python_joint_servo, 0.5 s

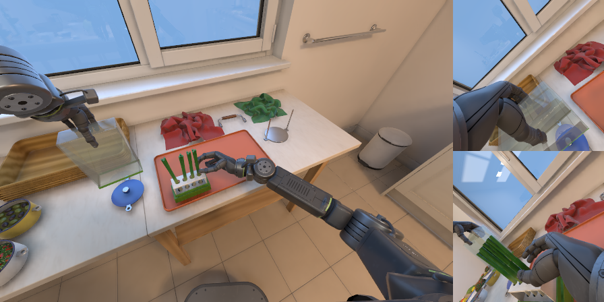R joints 35 32 -56 99 122 -24 14, 462 66 112, -38 93 -3, 93 38 -1, 21, tips 13 23 105, 20 56 105, 6 56 106, -8 35 54, -18 33 49. L joints 152 67 -139 125 77 -78 78, 466 319 256, 0 0 -100, -90 -43 0, 52, tips 14 -2 105, 18 -66 105, 3 -67 105, -10 -65 102, -23 -65 91. Torso joints 704. Base. Head -3 47. Camera 133 -2 534, 68 -3 -73, -5 -100 0
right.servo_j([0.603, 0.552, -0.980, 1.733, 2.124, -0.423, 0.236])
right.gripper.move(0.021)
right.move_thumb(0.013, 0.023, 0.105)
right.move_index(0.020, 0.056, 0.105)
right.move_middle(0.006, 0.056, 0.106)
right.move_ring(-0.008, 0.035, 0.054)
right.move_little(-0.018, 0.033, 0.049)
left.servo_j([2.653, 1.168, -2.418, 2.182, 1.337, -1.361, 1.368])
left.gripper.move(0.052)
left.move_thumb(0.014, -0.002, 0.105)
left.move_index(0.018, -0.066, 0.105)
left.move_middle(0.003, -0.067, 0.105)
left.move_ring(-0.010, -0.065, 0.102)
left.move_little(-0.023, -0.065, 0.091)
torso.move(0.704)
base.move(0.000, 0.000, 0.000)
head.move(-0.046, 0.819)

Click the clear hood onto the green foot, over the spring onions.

right.servo_j([0.927, 0.735, -1.153, 1.827, 1.875, -0.491, 0.497])
right.move_index(0.020, 0.055, 0.105)
right.move_ring(-0.009, 0.034, 0.055)
right.move_little(-0.018, 0.032, 0.050)
left.servo_j([2.654, 1.169, -2.418, 2.182, 1.338, -1.362, 1.367])
left.gripper.move(0.037)
left.move_thumb(0.013, -0.014, 0.105)
left.move_index(0.018, -0.060, 0.105)
left.move_middle(0.003, -0.066, 0.105)
left.move_ring(-0.010, -0.062, 0.101)
left.move_little(-0.023, -0.064, 0.091)
